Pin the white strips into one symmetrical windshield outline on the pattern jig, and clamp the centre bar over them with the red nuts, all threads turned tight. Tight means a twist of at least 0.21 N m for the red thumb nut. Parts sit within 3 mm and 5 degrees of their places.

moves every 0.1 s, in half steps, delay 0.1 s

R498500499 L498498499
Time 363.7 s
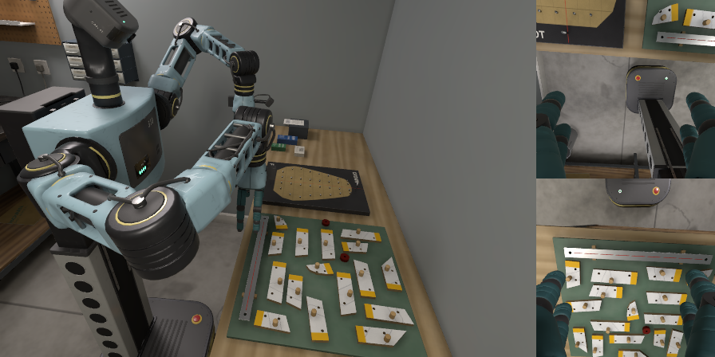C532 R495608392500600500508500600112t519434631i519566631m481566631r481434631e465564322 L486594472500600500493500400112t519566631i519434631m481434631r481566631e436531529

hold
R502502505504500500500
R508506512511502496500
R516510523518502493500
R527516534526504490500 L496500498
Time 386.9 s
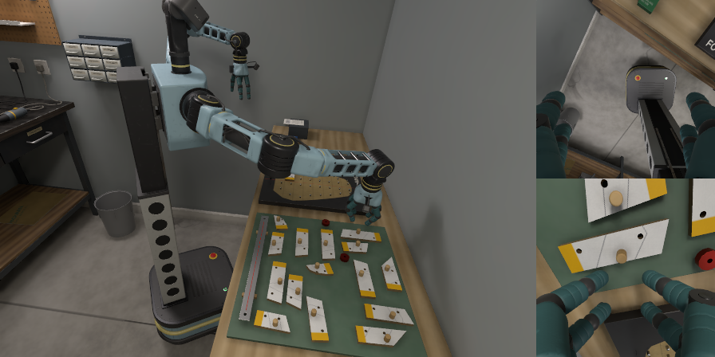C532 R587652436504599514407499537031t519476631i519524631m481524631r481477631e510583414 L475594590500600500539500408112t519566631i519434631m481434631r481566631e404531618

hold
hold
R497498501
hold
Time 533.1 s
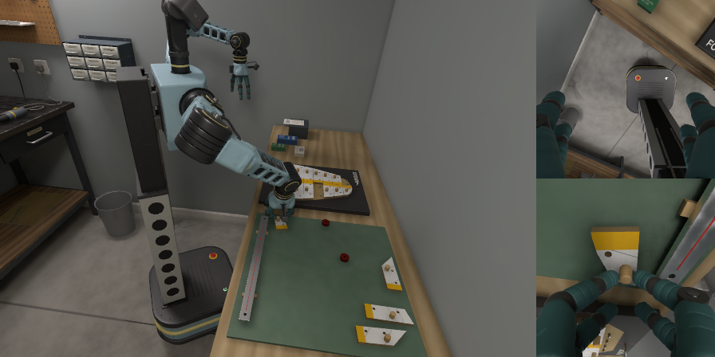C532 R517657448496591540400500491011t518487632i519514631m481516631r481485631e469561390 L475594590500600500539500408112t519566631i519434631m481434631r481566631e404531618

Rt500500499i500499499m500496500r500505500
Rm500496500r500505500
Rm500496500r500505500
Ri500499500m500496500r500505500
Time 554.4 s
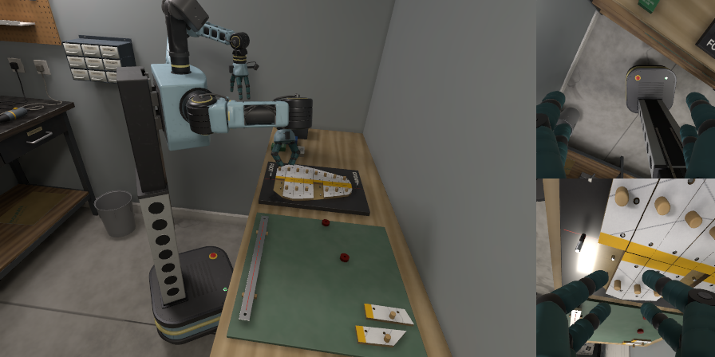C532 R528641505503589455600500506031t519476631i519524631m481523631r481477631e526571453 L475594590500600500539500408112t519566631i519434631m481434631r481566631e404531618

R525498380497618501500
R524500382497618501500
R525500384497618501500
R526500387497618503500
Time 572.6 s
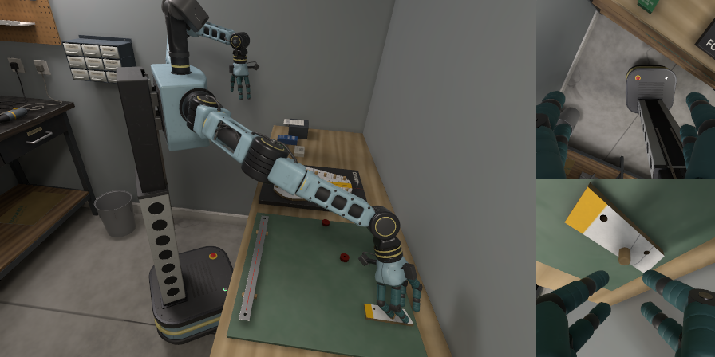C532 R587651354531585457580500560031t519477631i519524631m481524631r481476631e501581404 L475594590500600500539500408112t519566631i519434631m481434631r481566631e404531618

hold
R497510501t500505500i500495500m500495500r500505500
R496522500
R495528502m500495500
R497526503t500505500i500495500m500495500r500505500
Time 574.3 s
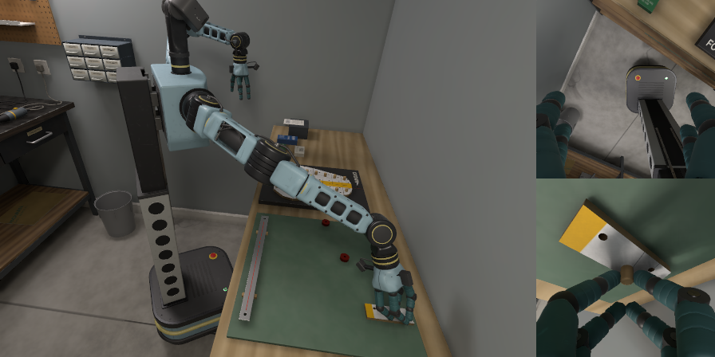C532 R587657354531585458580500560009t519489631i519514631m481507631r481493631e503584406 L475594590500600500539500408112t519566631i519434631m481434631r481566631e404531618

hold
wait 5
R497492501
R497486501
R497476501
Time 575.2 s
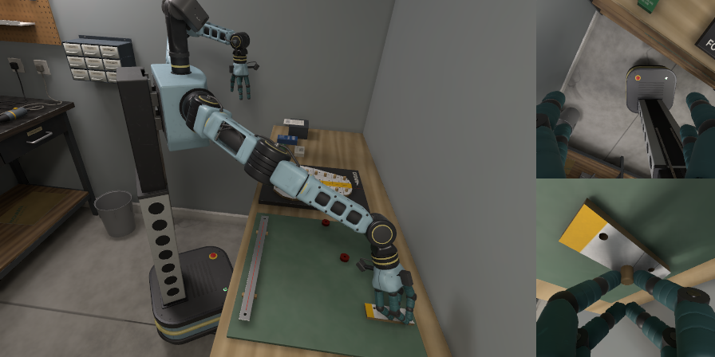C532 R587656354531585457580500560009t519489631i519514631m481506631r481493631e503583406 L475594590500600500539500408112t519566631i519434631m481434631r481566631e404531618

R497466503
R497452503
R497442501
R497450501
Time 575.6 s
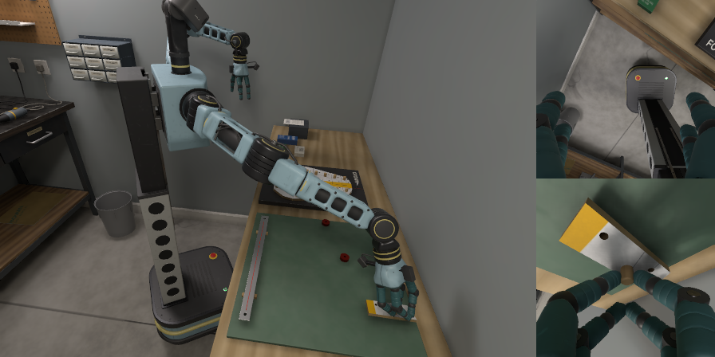C532 R587652354531585457580500560009t519489631i519514631m481506631r481493631e501581404 L475594590500600500539500408112t519566631i519434631m481434631r481566631e404531618

R497462503500498500500
R494464513500488500500
R493460525500476500500
R490466546500456500500
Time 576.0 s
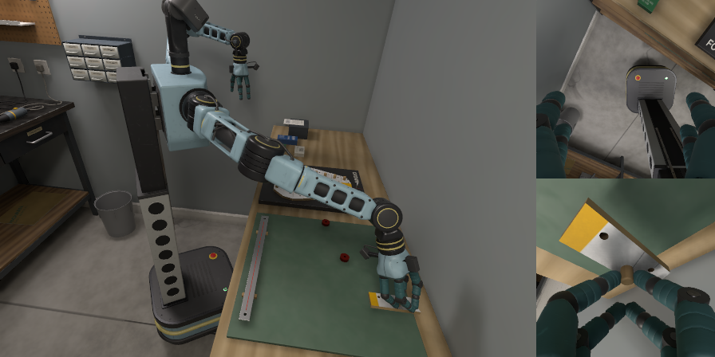C532 R587644355533585459578500563009t519489631i519514631m481506631r481493631e497578400 L475594590500600500539500408112t519566631i519434631m481434631r481566631e404531618

R488480567500436500500
R482490589500414500500
R481496607501398498500e429496468
R477498617503388499500e439500475
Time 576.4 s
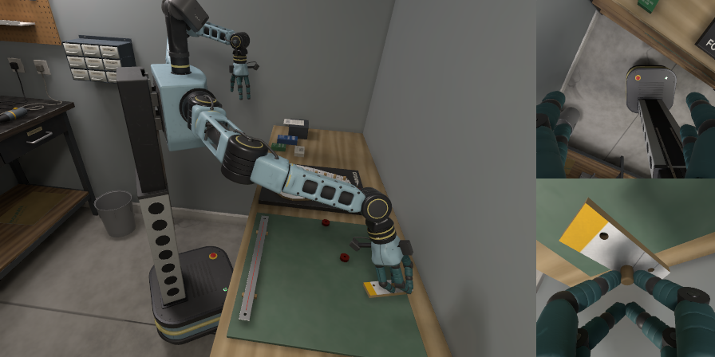C532 R585640364544585470555501583009t519489631i519514631m481506631r481493631e488576395 L475594590500600500539500408112t519566631i519434631m481434631r481566631e404531618

R477498621503384499500e455504484
R475498620502384501500e475506493
R475498620502384501500
R473498619503384499500
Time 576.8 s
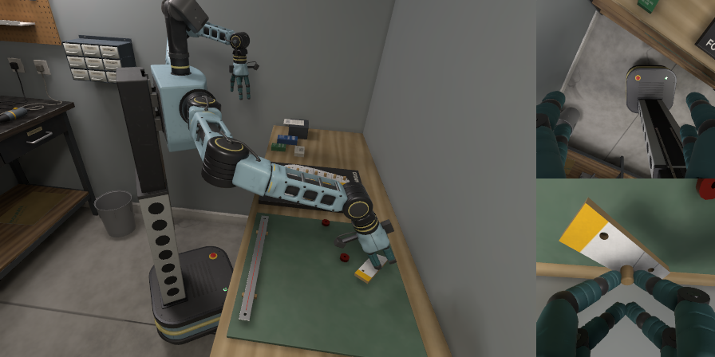C532 R582640385553585503493501600009t519489631i519514631m481506631r481493631e479576392 L475594590500600500539500408112t519566631i519434631m481434631r481566631e404531618

R472498621503382499500
R470498620503382499500
R470496620502382501500
R469496618502384501500
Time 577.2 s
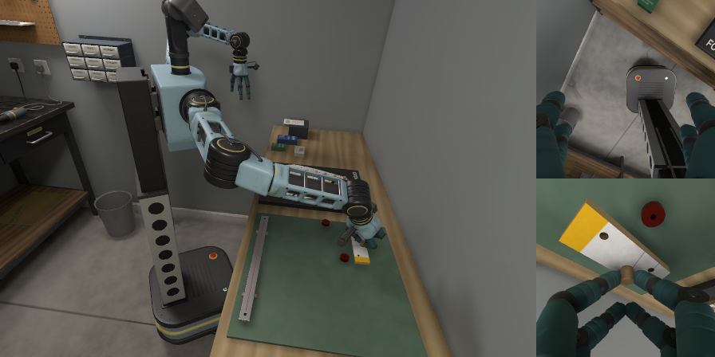C532 R577641405539585535433501574009t519489631i519514631m481506631r481493631e481577392 L475594590500600500539500408112t519566631i519434631m481434631r481566631e404531618

R469496618502384501500
R468498615502384501500e583496546
R467498614502384501500e589494555
R467498612502384501500e590492564
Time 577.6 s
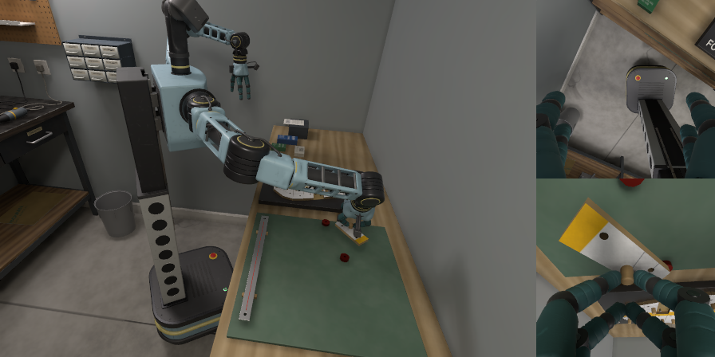C532 R571640427504585552400500507009t519489631i519514631m481506631r481493631e496576400 L475594590500600500539500408112t519566631i519434631m481434631r481566631e404530618

R467498612502384501500e586494571
R469498609502384501500e586496582
R470496607499386502500
R471496605499386502500t500503499i500493497
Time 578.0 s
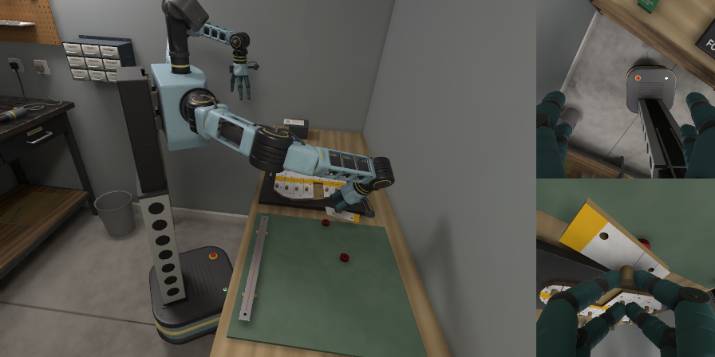C532 R566641444474585546414500450009t519489631i519514631m481506631r481493631e507575409 L475594590500600500539500408112t519566631i519434631m481434631r481566631e404531618

R471496605500386500500
R471498605500386500500
R471498605500386500500
R473498604500386500500
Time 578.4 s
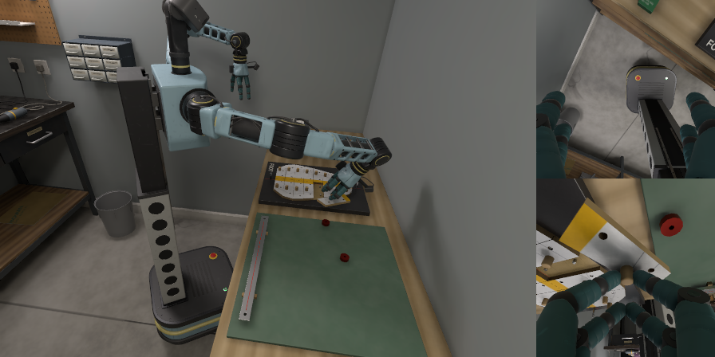C532 R561640463449585515472500404009t519489631i519514631m481506631r481493631e520575429 L475594590500600500539500408112t519566631i519434631m481434631r481566631e404531618

R475498600500388500500
R478500593500398500500e527494602
R481506581500412500500e518494591
R486520562500432500500
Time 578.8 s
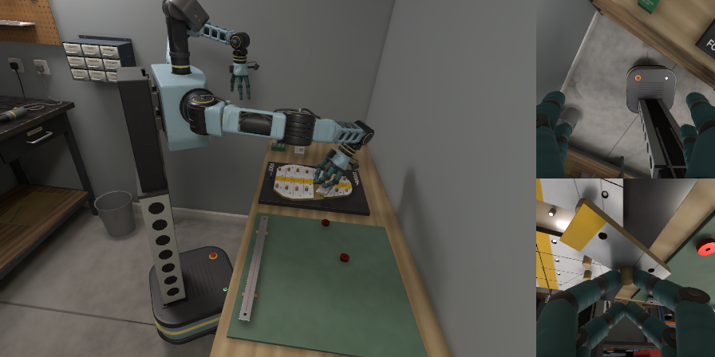C532 R557640479450585481535500407009t519489631i519514631m481506631r481493631e525574446 L475594590500600500539500408112t519566631i519434631m481434631r481566631e404530618

R489532543500452500500
R492530523500472500500
R496520509
hold
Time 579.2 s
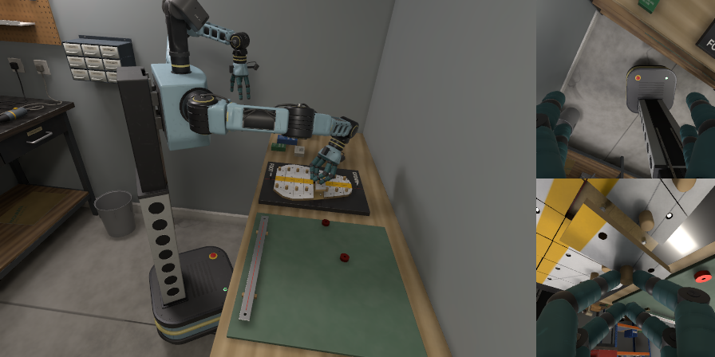C532 R555645486457584468559500419009t519489631i519514631m481506631r481493631e526575453 L475594590500600500539500408112t519566631i519434631m481434631r481566631e404530618

hold
R498500499
hold
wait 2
R497500497
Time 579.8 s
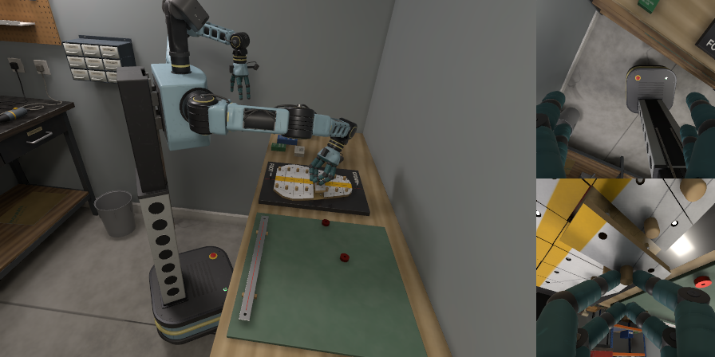C532 R556646486457584467560500420009t519489631i519514631m481506631r481493631e526576454 L475594590500600500539500408112t519566631i519434631m481434631r481566631e404531618

R498500495
R498500495
hold
hold
hold
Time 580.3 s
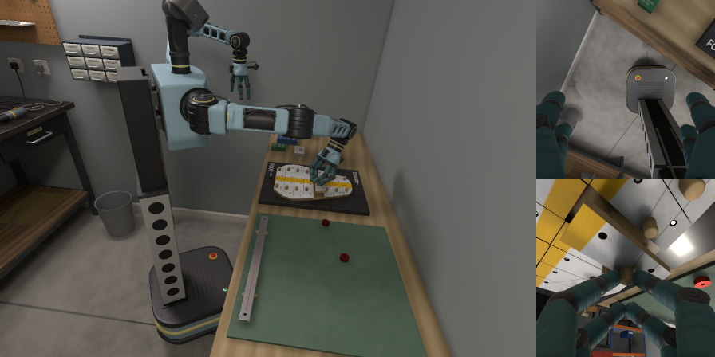C532 R556646486457584467560500420009t519489631i519514631m481506631r481493631e526576453 L475594590500600500539500408112t519566631i519434631m481434631r481566631e404531618

R496510498506502496500
R494520499510502493500
R493526497510502493500
R495522498
R496518498
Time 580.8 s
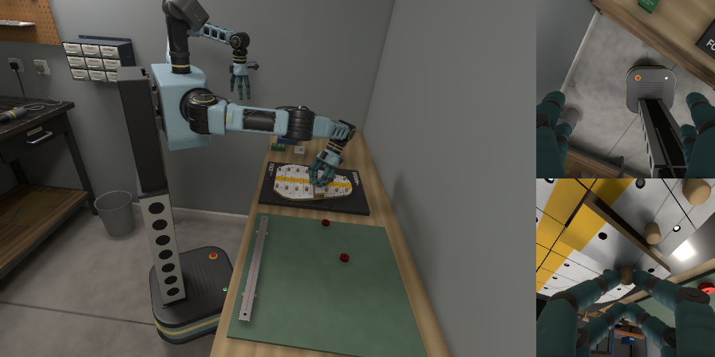C532 R555649486460587471560501420009t519489631i519514631m481506631r481493631e526577450 L475594590500600500539500408112t519566631i519434631m481434631r481566631e404531618

R497514501
R499512502
R500512500
R499512497
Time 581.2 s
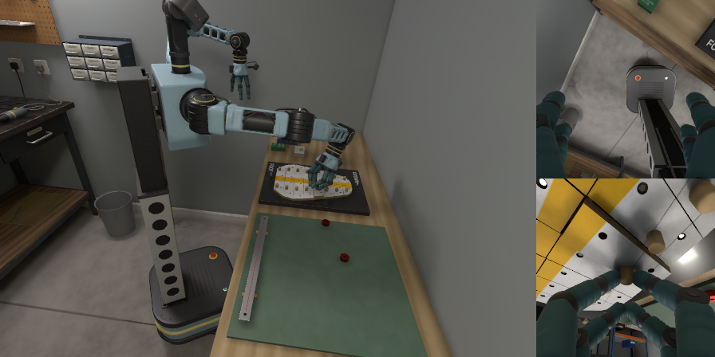C532 R555652486460587472559502420009t519489631i519514631m481506631r481493631e526578451 L475594590500600500539500408112t519566631i519434631m481434631r481566631e404530618

R499510497
R496506498
R498502499
hold
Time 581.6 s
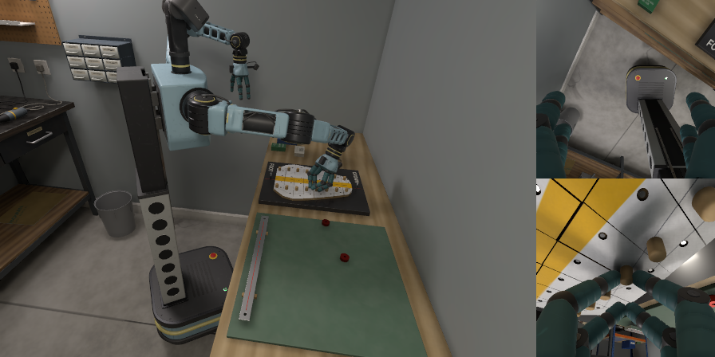C532 R555654486460587472559502420009t519489631i519514630m481506631r481493631e526579451 L475594590500600500539500408112t519566631i519434631m481434631r481566631e404530618

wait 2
Rt500502500i500497499m500498499r500502499
R498496499t501500500i500501500m500499500r500499500
R498488499t500498500i500502500m500502500r500498500
R498478499t500496500i500504500m500505500r500496500
R496462498t500489500i500510500m500515500r500487500
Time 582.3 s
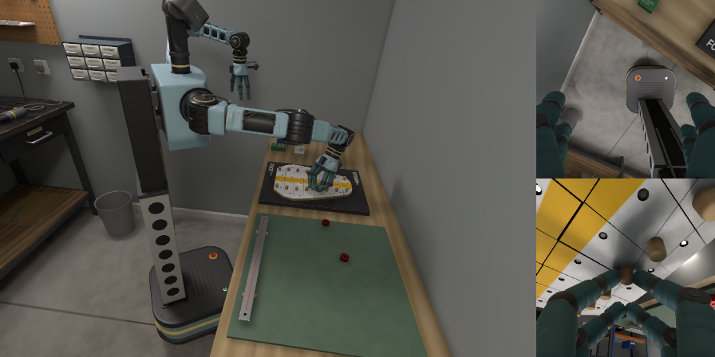C532 R555653486460587472559502420011t519488631i519515631m481507631r481492631e526579451 L475594590500600500539500408112t519566631i519434631m481434631r481566631e404530618

R496452498t500479500i500521500m500526500r500476500
R496454498t500483500i500516500r500478500
R498464499i500510500
R498468499
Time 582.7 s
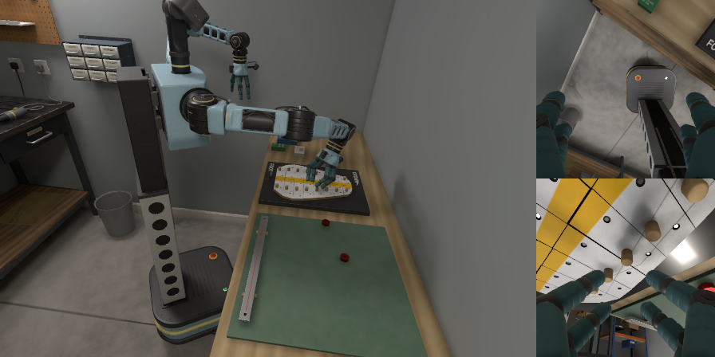C532 R555646486460587472560501420047t519468631i519532631m481530631r481471631e526575449 L475594590500600500539500408112t519566631i519434631m481434631r481566631e404530618

R498464499
R498460499
R498460499
R498470499
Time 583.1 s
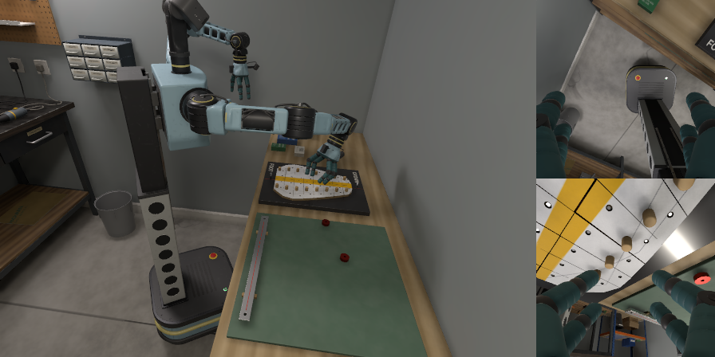C532 R555640486460587472559502420050t519467631i519533631m481534631r481467631e525572447 L475594590500600500539500408112t519566631i519434631m481434631r481566631e404530618

hold
hold
hold
hold
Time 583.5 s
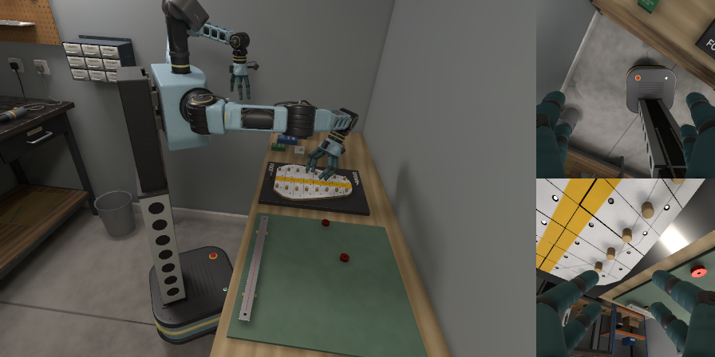C532 R555637486460587472559502420050t519467631i519533631m481534631r481467631e525571447 L475594590500600500539500408112t519566631i519434631m481434631r481566631e404530618

B496498500
B484494499
R495498496 B471489498
B462486497
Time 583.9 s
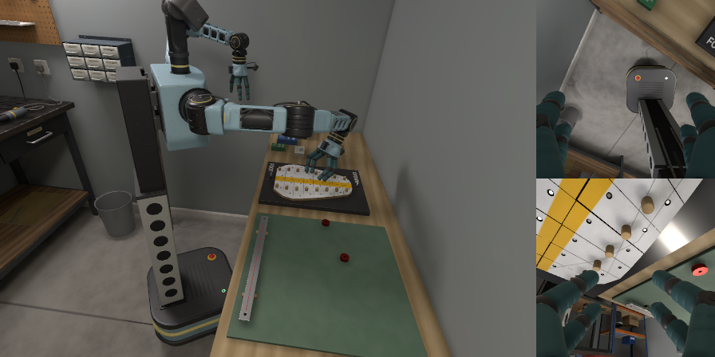C532 R552638482459587472559501420050t519467631i519533631m481534631r481466631e520571442 L472595587499600499539500408112t519566631i519434631m481434631r481566631e399531614

B463486497
B473489497
R505504504
hold
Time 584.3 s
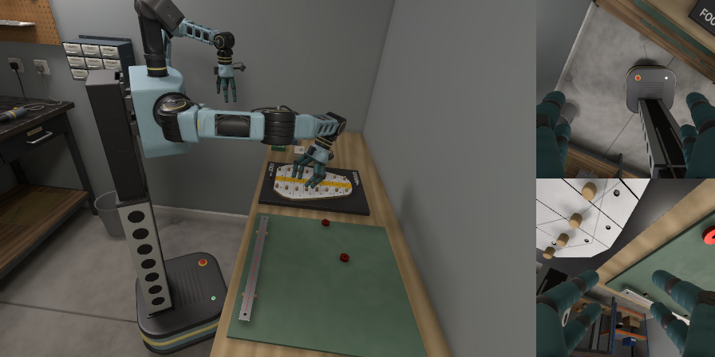C532 R540636470460588473559502419050t519467631i519533631m481534631r481466631e511572434 L460593575501600501538500408112t519566631i519434631m481434631r481566631e392530605

hold
hold
hold
hold
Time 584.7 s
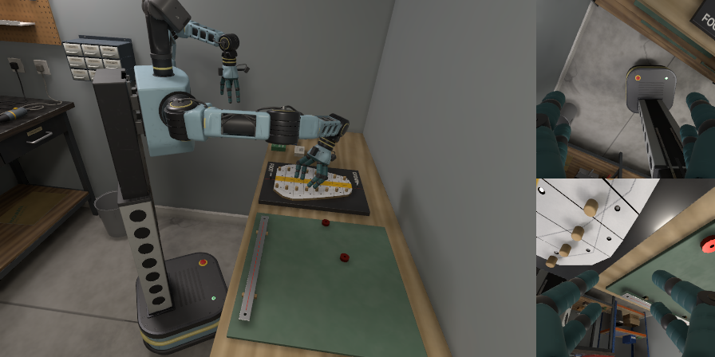C532 R542637473459587472559501419050t519467631i519533631m481534631r481466631e512571433 L463595578500600500538500408112t519566631i519434631m481434631r481566631e392531606

hold
hold
hold
hold
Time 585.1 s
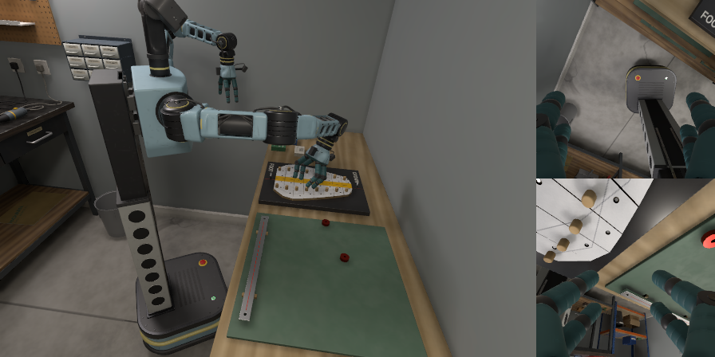C532 R542637472459587472559502419050t519467631i519533631m481534631r481466631e512572434 L463594577500600500538500408112t519566631i519434631m481434631r481566631e392530606

hold
hold
R489502484501512498500
R484506471502524495500
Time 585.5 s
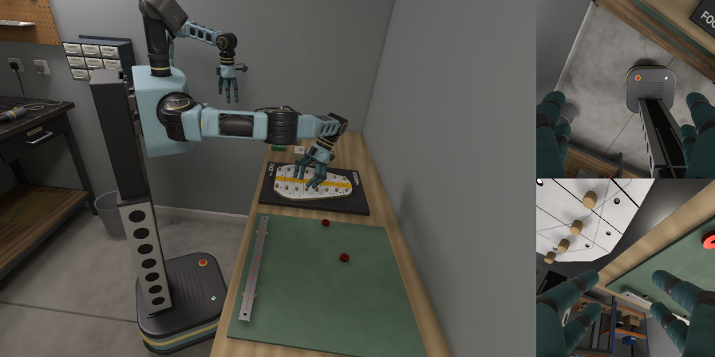C532 R541637471460587473558501418050t519467631i519533631m481534631r481466631e512571433 L462594577500600500538500408112t519566631i519434631m481434631r481566631e392531606

R471512448504546491500
R459516425506564487500
R444522400506584483500
R433524385505600478500
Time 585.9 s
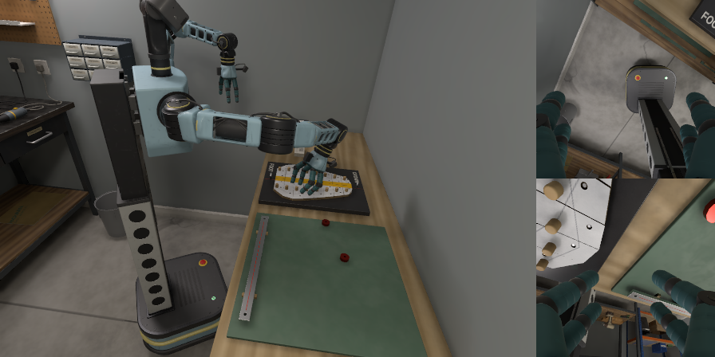C532 R536640461460591489528500404050t519467631i519533631m481534631r481466631e506572414 L463594577500600500538500408112t519566631i519434631m481434631r481566631e392531606

R426516377502610477500
R424508376497614477500
R423500378493614477500
R422498380489614480500
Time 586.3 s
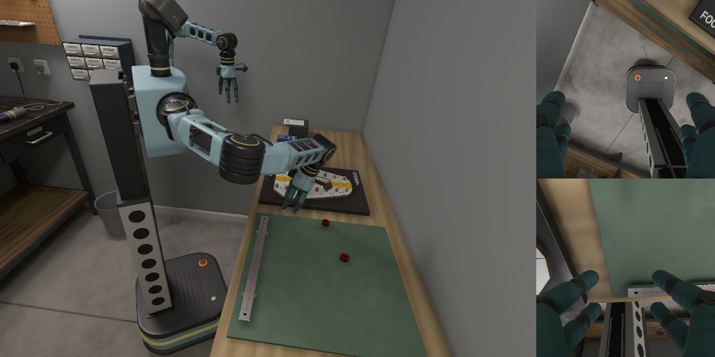C532 R524643440474596510464501407050t519467631i519533631m481534631r481466631e481575386 L463594577500600500538500408112t519566631i519434631m481434631r481566631e392531606

R421498382487614481500e314534426
R422498380482614486500e318534452
R423500383479612488500e330526474
R427506384477610492500e348516493
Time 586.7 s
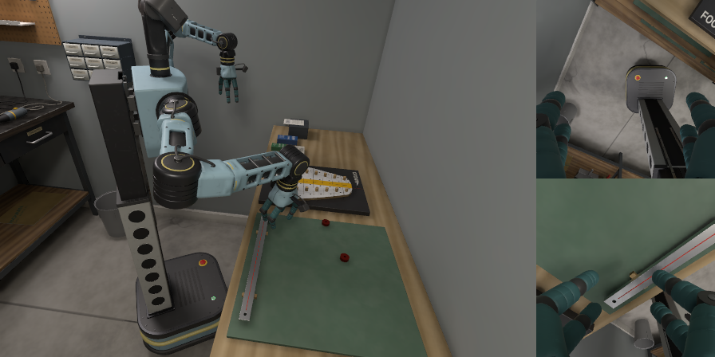C532 R512642420493599513414501449050t519467631i519533631m481534631r481466631e449580375 L463594577500600500538500408112t519566631i519434631m481434631r481566631e392531606

R434534394476602496500e376510504
R442564409478590499500
R455576429482570501500
R466568448487550501500
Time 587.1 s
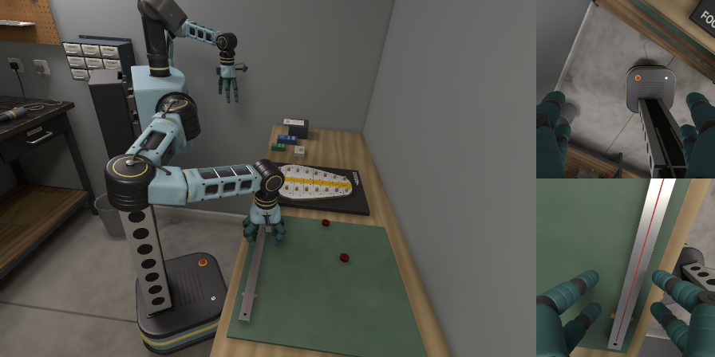C532 R502651404500600503400500501050t519467631i519533631m481534631r481466631e432581376 L462594577500600500538500408112t519566631i519434631m481434631r481566631e392530606

R481542470491528500500
hold
R495504496
hold
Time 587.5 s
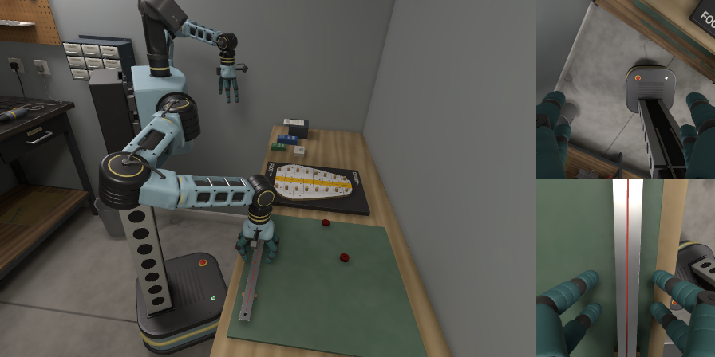C532 R500656400500600499401500513050t519467631i519533631m481534631r481466631e430580376 L463594577500600500538500408112t519566631i519434631m481434631r481566631e392530606

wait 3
R499500502
hold
hold
R499498502
hold
hold
R497508501t500512500i500488500m500488500r500512500
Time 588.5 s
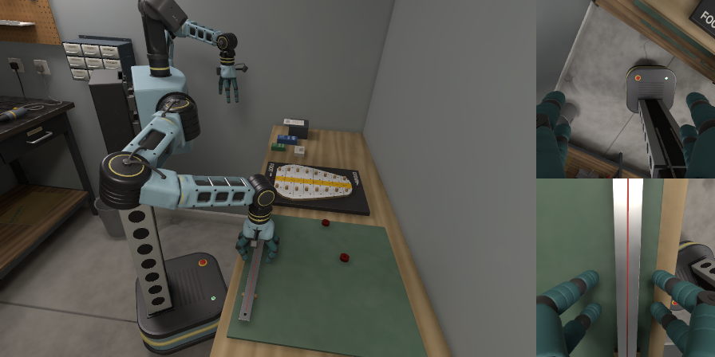C532 R500656400500600499401500513050t519467631i519533631m481534631r481466631e431580376 L463594577500600500538500408112t519566631i519434631m481434631r481566631e392530606

R495518502503500499500e499508502
R493524501t500512500i500488500m500488500r500512500
R496520500i500489500m500489500r500511500
R496514500t500506500i500495500m500495500r500505500
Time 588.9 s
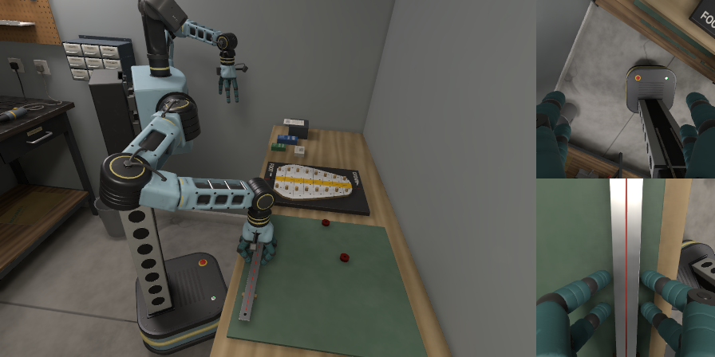C532 R500659400500600500401500513027t519479631i519522631m481522631r481478631e431581376 L463594577500600500538500408112t519566631i519434631m481434631r481566631e392530606

R497508501i500498500m500495500r500505500
Rt500504498i500495498m500495498r500505498
R498504499t500508497i500488496m500488496r500512496
Rt500512495i500481493m500482493r500518493
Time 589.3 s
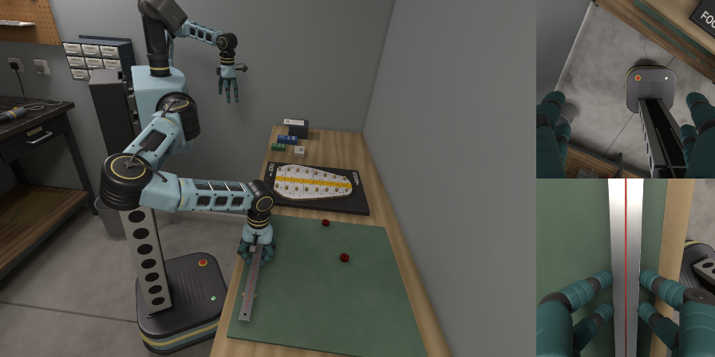C532 R500660400500600500401500513021t519482631i519519631m481519631r481481631e431581376 L463594577500600500538500408112t519566631i519434631m481434631r481566631e392530606

Ri500481493m500482493r500518493
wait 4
R497496501
R497490501
R498478499
R498466499
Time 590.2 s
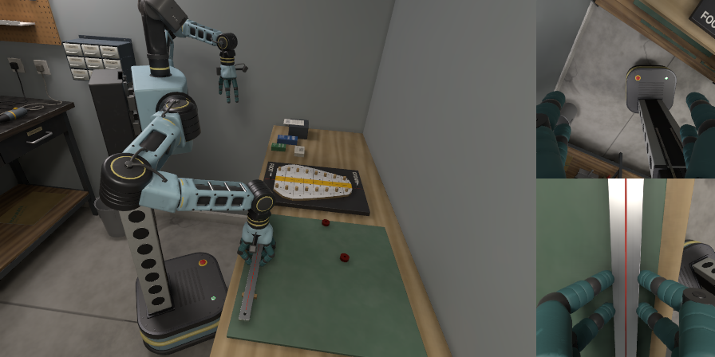C532 R500660400500600500401500513021t519482631i519519631m481518631r481482631e431581376 L463594577500600500538500408112t519566631i519434631m481434631r481566631e392530606

R497452501e488500503
R497442501e483500503
R497444501e489502504
R498450504
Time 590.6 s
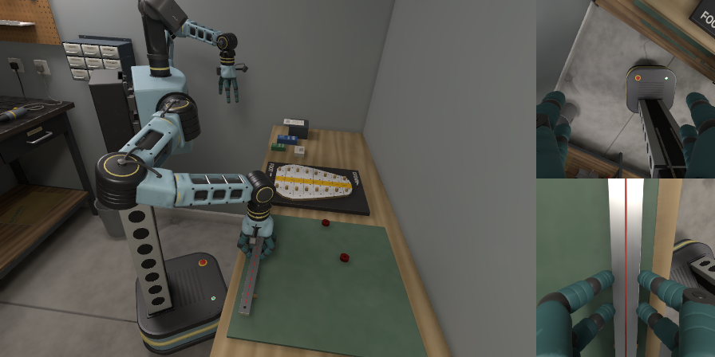C532 R499651400500600500401500513021t519482631i519519631m481518631r481482631e428581377 L463594577500600500538500408112t519566631i519434631m481434631r481566631e392530606

R507452514500494500500
R515450531500488500500
R528462554500476500500
R542478578500466500500e582498488
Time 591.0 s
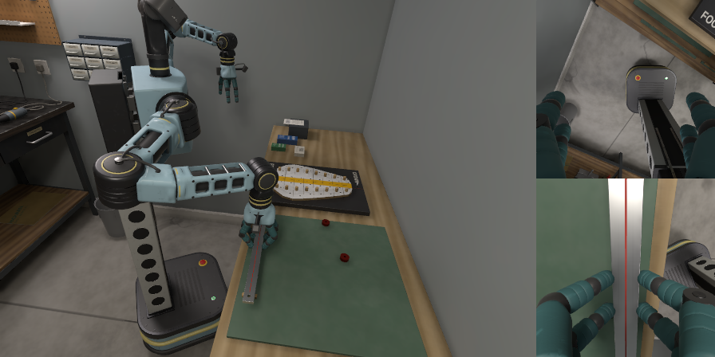C532 R501644403500600500400500509020t519482631i519519631m481518631r481482631e429580377 L463594577500600500538500408112t519566631i519434631m481434631r481566631e392530606

R557492604500456500500e618498491
R566498622500448500500e644496501
R570498632500444500500
R573498636500442500500
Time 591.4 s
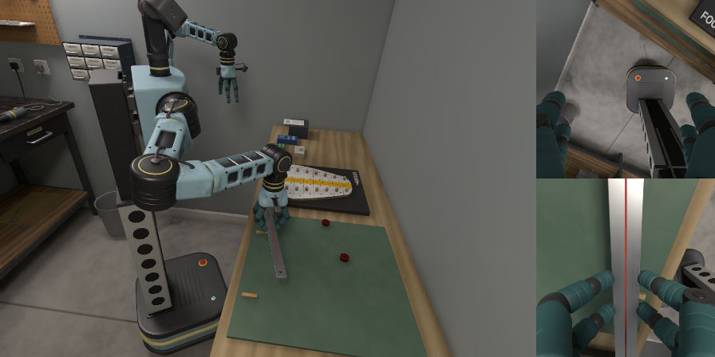C532 R511643420500600500401499483020t519482631i519519631m481518631r481482631e446580375 L463594577500600500538500408112t519566631i519434631m481434631r481566631e392530606

R572496637501440498500
R572496637501440498500
R572496639503440499500
R572498637503440499500
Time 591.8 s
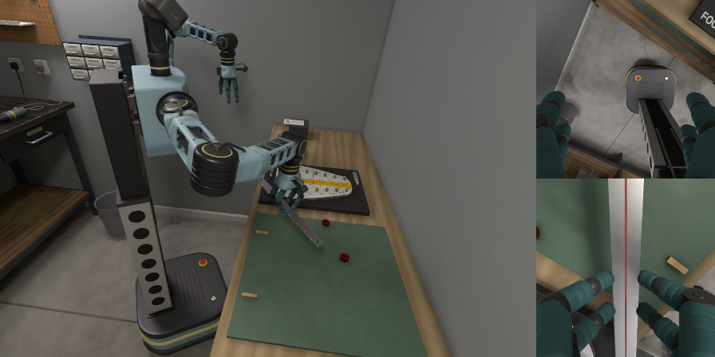C532 R525642446499600499416499446020t519482631i519519631m481518631r481482631e481574386 L463594577500600500538500408112t519566631i519434631m481434631r481566631e392530606

R572498639503440499500
R572496637503442497500
R572496637502442496500
R572496637502442496500
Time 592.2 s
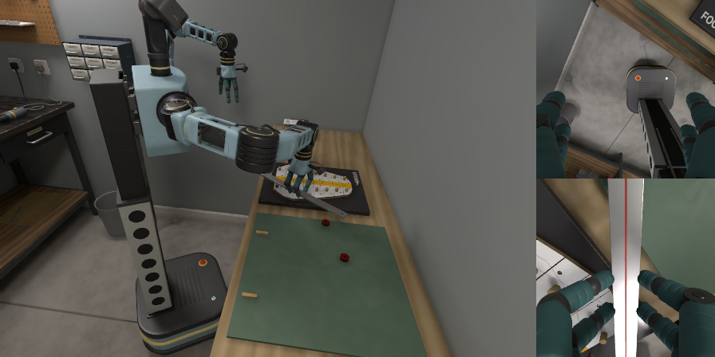C532 R536643466499600499436498424020t519482631i519519631m481518631r481482631e497572400 L463594577500600500538500408112t519566631i519434631m481434631r481566631e392530606

R572496637502440496500e569500640
R571498635503442497500e556502645
R565496623503446497500
R558498607503454497500
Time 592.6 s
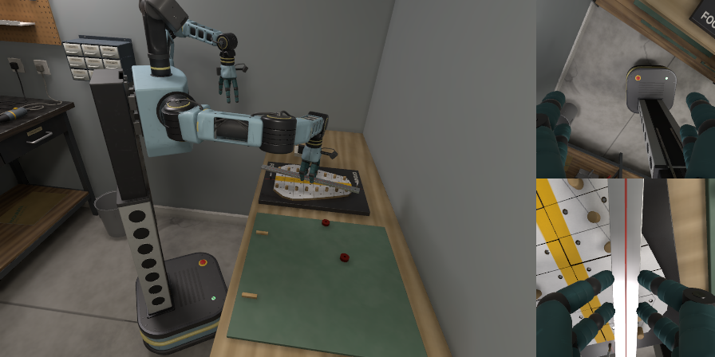C532 R550643492499600499469499405021t519482631i519519631m481518631r481482631e511572429 L463594577500600500538500408112t519566631i519434631m481434631r481566631e392530606

R545508581502464496500
R531520558502474496500
R517524530
R508522512
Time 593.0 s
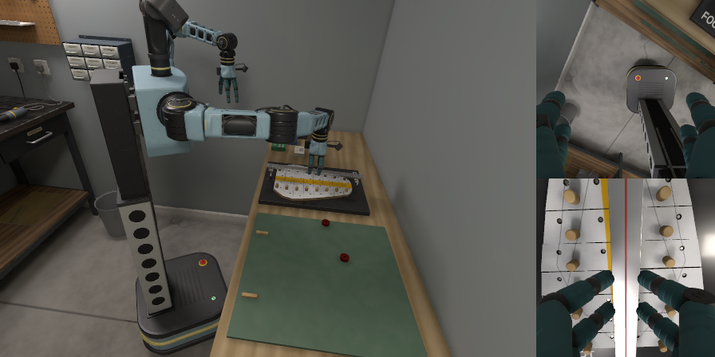C532 R556645504499600499486499401021t519482631i519519631m481518631r481482631e512575443 L463594577500600500538500408112t519566631i519434631m481434631r481566631e392530606

R502516501501498498500
R502512496
R499510497
R499508497
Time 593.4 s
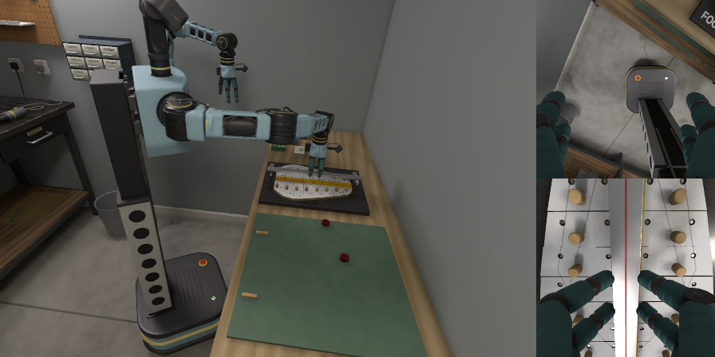C532 R557648505500600500487500401021t519482631i519519631m481518631r481482631e512576444 L463594577500600500538500408112t519566631i519434631m481434631r481566631e392530606

hold
hold
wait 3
R496496498
R497496497
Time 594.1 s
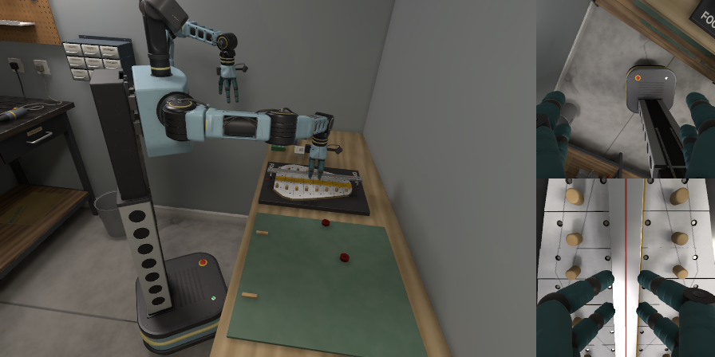C532 R557649504500600500487500401021t519482631i519519631m481518631r481482631e512577444 L463594577500600500538500408112t519566631i519434631m481434631r481566631e392530606

hold
hold
hold
R496502498
R497506497502498501500
